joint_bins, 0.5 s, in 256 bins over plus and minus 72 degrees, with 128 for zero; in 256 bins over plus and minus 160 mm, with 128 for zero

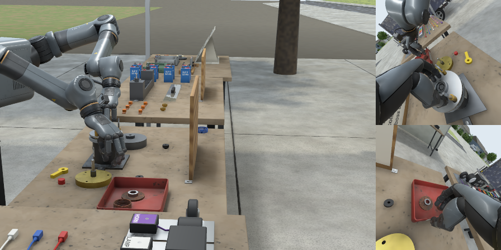R joints 105 56 -121 90 70 -43 85, 723 -220 112, 1 0 -100, 97 -26 1, 30, tips 17 23 123, 26 70 124, 6 70 124, -13 40 67. L joints 101 61 -100 115 94 -31 12, 551 6 132, 1 0 -100, -46 89 -1, 51, tips 17 -13 124, 27 -81 125, 6 -80 125, -13 -40 66. Torso joints 542. Base. Camera 1490 -1343 591, -40 87 -27, 91 42 1

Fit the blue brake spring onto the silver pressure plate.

128 128 128 128 128 128 128 80 128 128 128 128 128 128 128 128 128 128 128 128 135 134 135 127 144 118 119 149 128 130 128 128 126 128 128 125 128 128 128 128 128 128 128 128
